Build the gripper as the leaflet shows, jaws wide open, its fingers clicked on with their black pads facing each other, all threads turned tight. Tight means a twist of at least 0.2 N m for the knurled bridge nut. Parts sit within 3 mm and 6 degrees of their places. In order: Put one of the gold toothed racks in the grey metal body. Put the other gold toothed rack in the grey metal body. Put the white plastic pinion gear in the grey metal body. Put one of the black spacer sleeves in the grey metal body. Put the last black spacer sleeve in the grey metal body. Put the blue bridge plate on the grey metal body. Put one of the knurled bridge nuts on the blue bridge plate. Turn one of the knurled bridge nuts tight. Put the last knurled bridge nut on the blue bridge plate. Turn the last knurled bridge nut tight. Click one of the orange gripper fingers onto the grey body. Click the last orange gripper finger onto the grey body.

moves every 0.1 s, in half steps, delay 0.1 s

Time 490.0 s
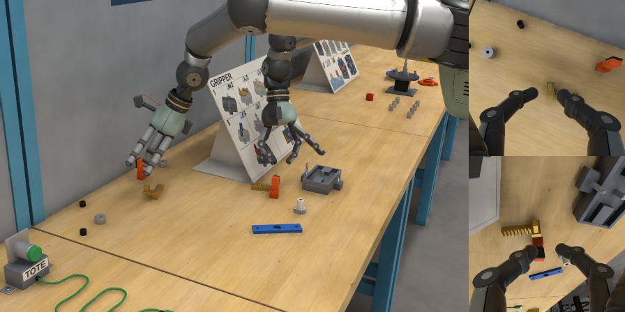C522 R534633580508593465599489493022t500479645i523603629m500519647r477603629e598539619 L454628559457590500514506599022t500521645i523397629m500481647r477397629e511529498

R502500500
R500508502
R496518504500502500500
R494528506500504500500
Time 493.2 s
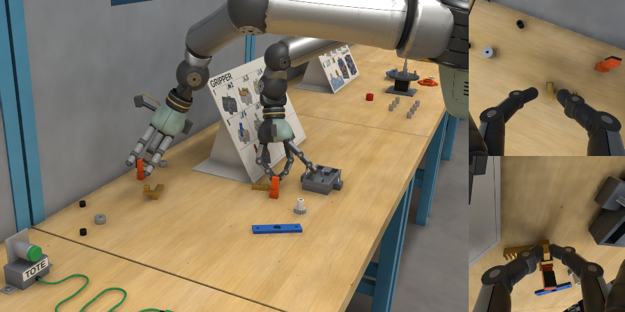C522 R531646581507593465599488490001t500489644i523598633m500508646r477598633e595547614 L454628559457590500514506599022t500521645i523397629m500481647r477397629e511529498

R504486500i500494505r500494505
R504476500i500493505r500493505
R506468500500500502500
R508446504502498504500
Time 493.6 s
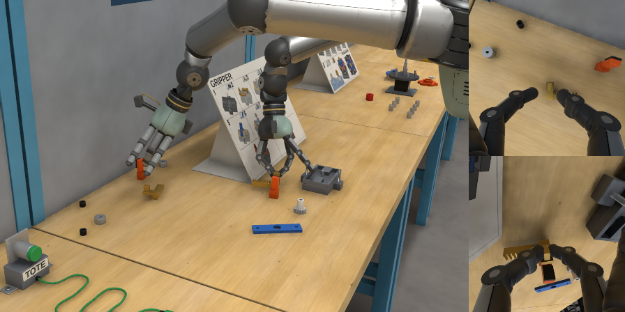C522 R532641581507593465599489490001t500489644i523590639m500508646r477590639e596544616 L454628559457590500514506599022t500521645i523397629m500481647r477397629e511529498

R513430515508494506500i500496502r500496503
R531448542525480518500i500495503r500495503
R550480567542466531500i500495503r500496502
R559500580550460533500i500495503r500500499
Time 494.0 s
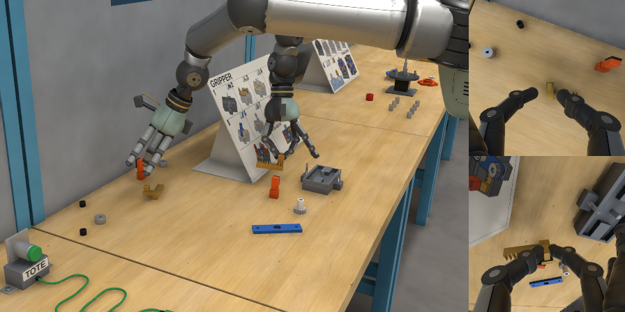C522 R536632588501598478600499499001t500489644i523586641m500508646r477586642e600536623 L453629559458591500514506599022t500521645i523397629m500481647r477397629e511529498

R561508582552460529500r500499500
R557512578555460525500i500498501r500496502
R555514578559460522500r500494503
R557514580561462518500
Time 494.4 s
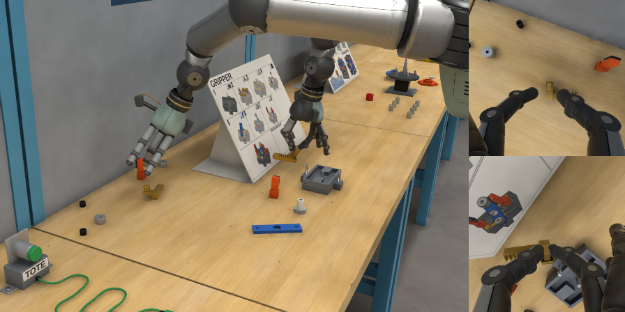C522 R549635609478595520592513537001t500489644i523582644m500508646r477582643e611526635 L454628559457590500514506599022t500521645i523397629m500481647r477397629e511529498

R557514580561464514500
R557516580563466510500i500499500r500497501e490522493
R551518573562470508500e485540487 L504498500
R535522548542480505500
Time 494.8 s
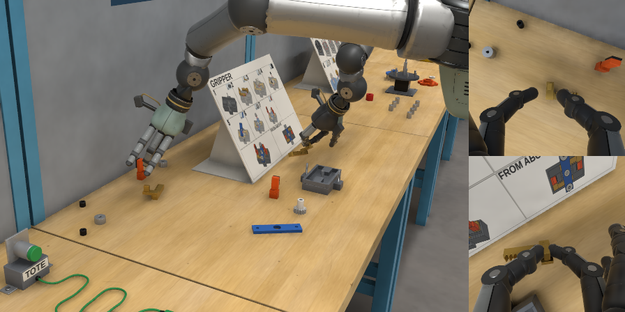C522 R560638626462576552578497562001t500489644i523581644m500508646r477578645e610529634 L454628559457590500514506599022t500521645i523397629m500481647r477397629e511529498

R517522523522490503500i500497501
R507514508510498501500
hold
hold
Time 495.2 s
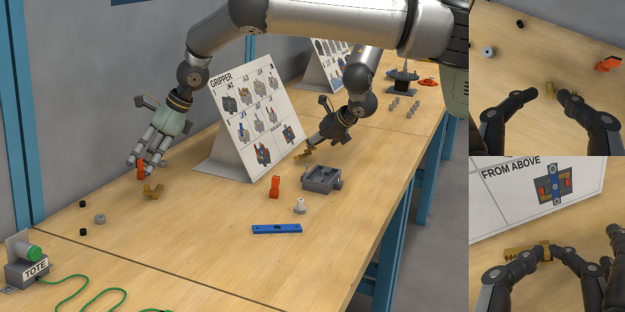C522 R562641630459570558576491565001t500489644i523578645m500508646r477577645e608533632 L454629559457590500514506599022t500521645i523397629m500481647r477397629e511529498

hold
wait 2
R502500498
hold
hold
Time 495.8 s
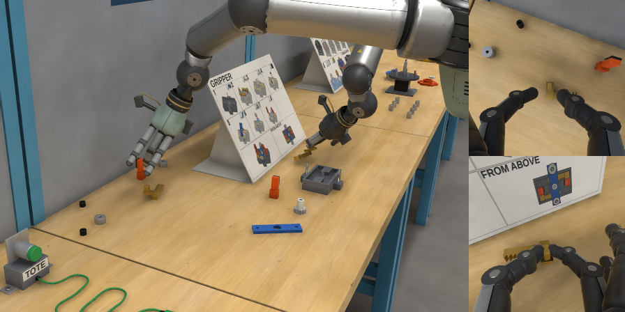C522 R562641630459570558576491565001t500489644i523578645m500508646r477577645e607533632 L454629559457590500514506599022t500521645i523397629m500481647r477397629e511529498

hold
R502506500e506512506
R502512498e509524511
R504512498e509524513
R504510500e509520513
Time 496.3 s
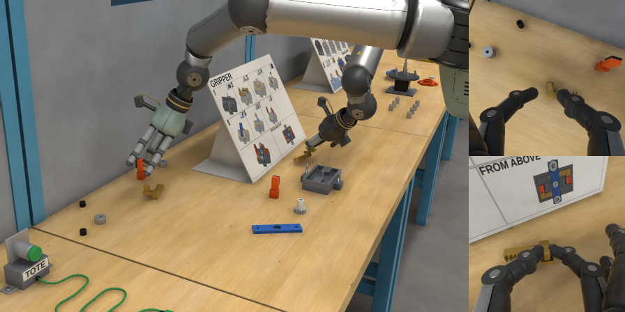C522 R562643629459570558576491565001t500489644i523578645m500508646r477577645e609537633 L454628559457590500514506599022t500521645i523397629m500481647r477397629e511529498

hold
hold
hold
hold
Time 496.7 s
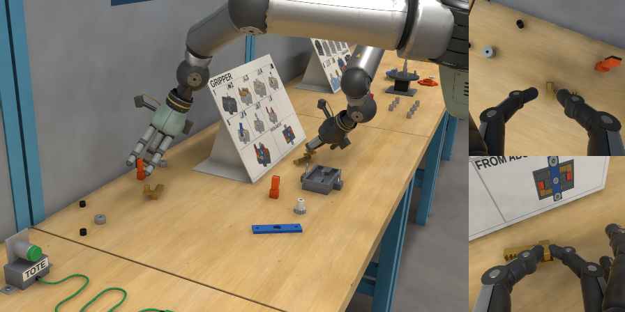C522 R562644630459570558576491565003t500488644i523578645m500509646r477577645e609538634 L454629559457590500514506599022t500521645i523397629m500481647r477397629e511529498

Rt500511495m500482491
Rt500499500m500499500
Rm500501500
hold
Rt500500499
Rt500499500m500500499
Rt500495500i500502499m500504500r500502499
Rt500490501i500512494m500510500r500512494
Ri500517491r500517491
